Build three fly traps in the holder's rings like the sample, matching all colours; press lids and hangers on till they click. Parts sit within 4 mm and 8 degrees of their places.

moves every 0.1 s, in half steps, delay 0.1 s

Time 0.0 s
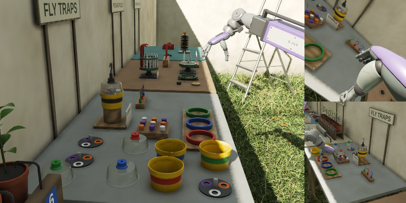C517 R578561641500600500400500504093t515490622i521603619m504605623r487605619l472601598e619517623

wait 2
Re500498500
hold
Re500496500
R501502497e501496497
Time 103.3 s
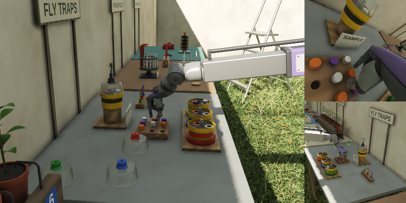C517 R502609561500600500439500579014t515524621i515570623m506536587r492532579l482532570e546554537

R503508501
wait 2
R502498499
hold
Rt500502501i501495500
Rt500504501i501494500
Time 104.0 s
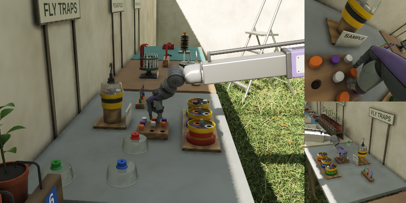C517 R502610561500600500439500579014t515524621i515570623m506536587r492532579l482532570e546556537

hold
Rt500505500i500495499
Rt500505499i500495499
Rt500505500i500497500
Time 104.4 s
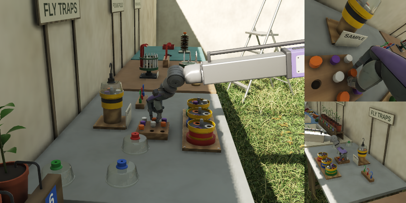C517 R502610561500600500439500579006t515529622i516564622m506536587r492532579l482532570e546556537

Rt500504499i500501500r500500499
Rt501509497i501494499m500499497r500499496l501500498
Rt501513495i502487497m500498496l501499496
Ri502485496m500498496r500499496l502499496
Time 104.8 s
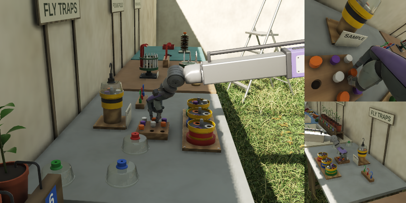C517 R502610561500600500439500579003t516532622i516564623m506536586r492531577l482532569e546556537

R503486501t501514496i503483496m500498496r500499496l502499496
R503466501m500498496r500499496l502500496
R508446506498496501500t501515495i502485496m500499496r500499496l501499496
R518434515498488501500i501487496m501499496r500499496l501499496
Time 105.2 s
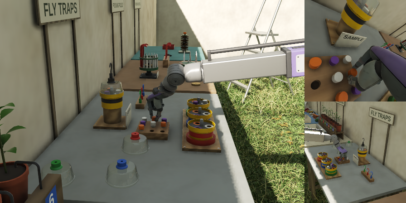C517 R502606561500600500439500579002t515531622i517561622m506533580r492530573l484531564e547551537

R538434532500470500500t502517494m501499496r500499496l500499496
R562444555500450500500m500499496r500499496
R582456572498434501500t502515495m500499496r500499496
R592466582498428501500i502485496m500499496r500499496l500501499
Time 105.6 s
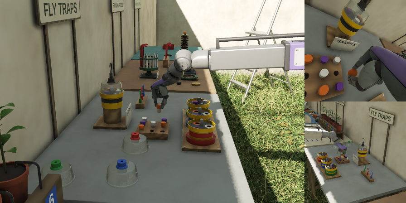C517 R511595569501600500421501561001t515532622i516563622m507532576r492529569l484530559e562541551

R592474583501426502500
R592482584501424502500m500500497r500500497l500501499
R592488584500422500500
R592492584500422500500
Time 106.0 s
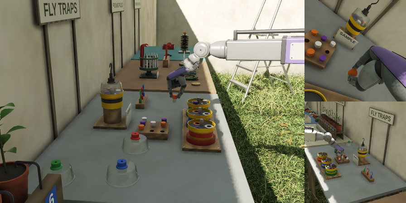C517 R529590585500600500401500515001t515532622i516563622m507532572r492528566l483531557e581538577

R589498578500426500500m500501498r500501497
R582506572498432501500
R567516558497446499500
R547522540499462498500
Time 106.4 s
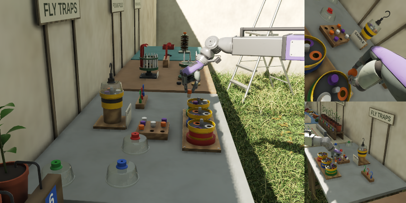C517 R546590601498600500406498466001t515532622i516563622m507533570r492529564l483531557e592539600

R525522519499478498500
hold
R503502501
hold
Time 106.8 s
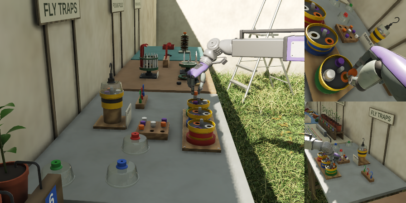C517 R551594605499600499411499454001t515532622i516563622m507533570r493529564l483531557e593542605

hold
R502506499505500496500
R502516499509500495500
R502526499
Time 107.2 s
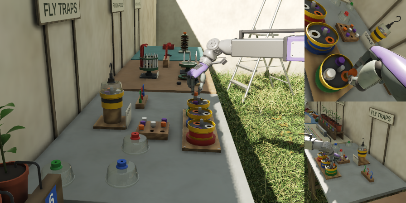C517 R551595605501600502411502454001t515532622i516563622m507533570r493529564l483531557e592542604

R502530499
R502528499
R501522497
R501512497
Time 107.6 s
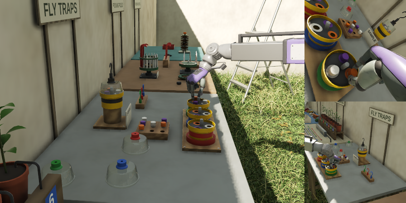C517 R551601605502600503411503454001t515532622i516563622m507533570r493529564l483531557e592547603

hold
hold
hold
Rt501508498i501493499r500500499
R502496499t499500500i500499500r500501500
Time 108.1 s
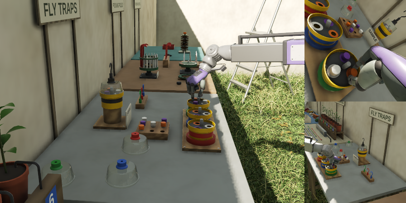C517 R551602605501600503411503454001t515532622i516563622m507533570r493529564l483531557e592548603

Rt500499500i500501500r499500500
Rr500500499
Rt501500500i500501500r500500499
R500498500t500499500i500501500
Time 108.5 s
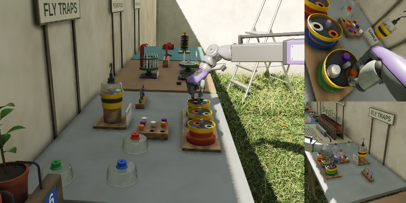C517 R551602605501600503411503454004t515530622i516565623m507533570r492529564l483531557e592547603

Rt500496500i500504500
R500494500i500504500
R501480497m500500503r500500503l500500502
R495462491500504500500t500497500i499502500m500500506r499501507l500500506
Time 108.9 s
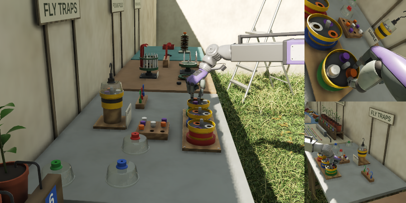C517 R551601605501600503411503454009t515526622i516568623m507533570r493529564l483531557e592547603

R478446471501516502500m499502512r499500506l500499507
R459444450501528502500i500501500m500501506l500501508
R439456427501542502500i500501500m500501503r499501503l500501504
R425474411499550503500m500501503r500501503l500501503
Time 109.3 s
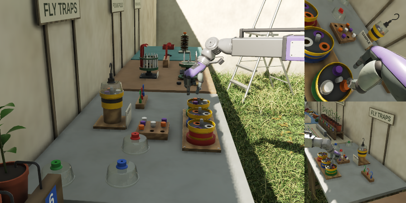C517 R545591598501600503406502466012t515524622i515569623m507534580r492529572l482531564e590540596

R417492401499554503500r500501503l500501502
R415506399499556503500r500501503l500501502
R415518399499556504500m500501503r499501503l500501502
R418528405499554504500m500501503l500501502
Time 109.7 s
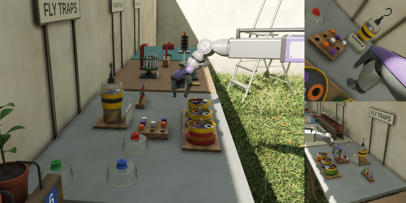C517 R526591576501600501400501508013t515524622i515570623m507535583r492531576l482532567e576539566

R428540414499548504500m500501503r500500502l500500504
R439546427499540503500m499501503l500500503
R462546454499528503500
R479540475501516502500
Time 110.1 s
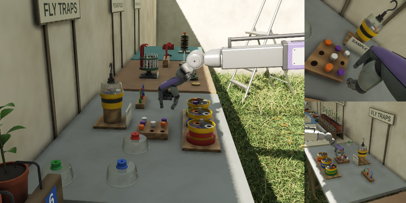C517 R514599562500600500406500534014t515524622i515570623m506536586r491531578l482532570e567544551

R493524492
hold
hold
hold
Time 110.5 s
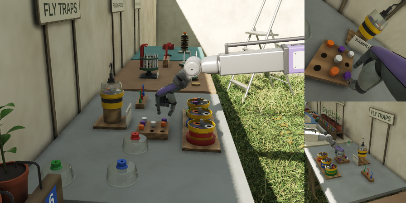C517 R512603560500600501408499539014t515524622i515570623m506536587r491531578l482532570e563550546

hold
hold
R503496501
hold
hold
R503498501
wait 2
R502510499498500501500
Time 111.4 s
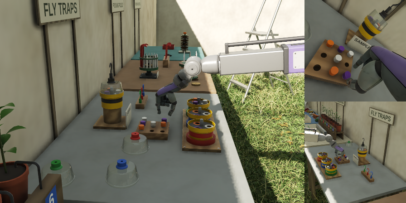C517 R512603561500600501408499538014t515524622i515570623m506536587r491531578l482532570e564549546

R504520499497500499500
R504526499
R502524499
R502522499
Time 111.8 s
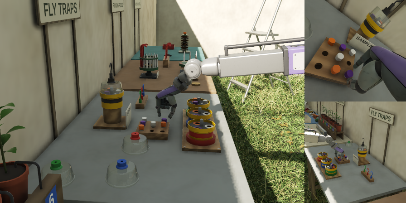C517 R513607560500600500408500538014t515524622i515570623m506536587r491531578l482532570e564553547

R502518499
hold
hold
R503498501
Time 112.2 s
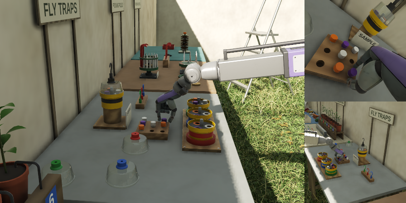C517 R513610560500600500408500538014t515524622i515570623m506536587r491531578l482532570e563556546

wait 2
Rt500504500i500497500
Rt500506500i500496500
Ri500495500
Rt500505500i500495500
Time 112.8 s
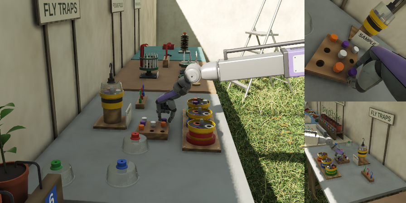C517 R513610560500600500408500538007t515529622i515567623m506536587r491531578l482532570e564556547

Rt501505500i501495500
Rt500505499i501495499
Rm500500499r500500499
Rt501510496i501491498m501499496r500499496l501500498
